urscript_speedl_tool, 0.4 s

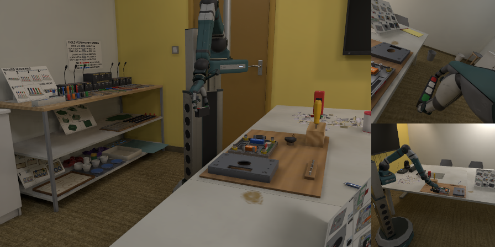R 71 253 1408, 27 93 -25, -66 -1 -75, 51, tips 15 2 125, 15 92 126, 6 45 63. Base. Camera 416, 0 22 97, 100 1 0

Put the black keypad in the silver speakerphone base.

speedl(in_tool([0.155, -0.013, 0.144, 0.11, 0.00, -0.24]), a=5)
rq_move(162)
set_thumb([0.000, 0.000, 0.000])
set_index([0.000, 0.000, 0.000])
set_middle([0.000, 0.000, 0.000])
set_base([0.000, 0.000, 0.000])
